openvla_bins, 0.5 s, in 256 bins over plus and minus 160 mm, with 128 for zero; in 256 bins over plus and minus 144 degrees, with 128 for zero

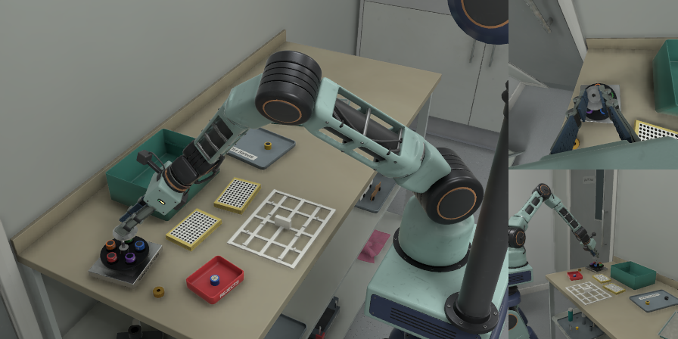R -293 122 1382, -68 54 50, 10 -60 80, 26. Base. Camera 1035, -3 -81 -59

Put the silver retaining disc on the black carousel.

121 136 134 128 127 128 34 128 128 128
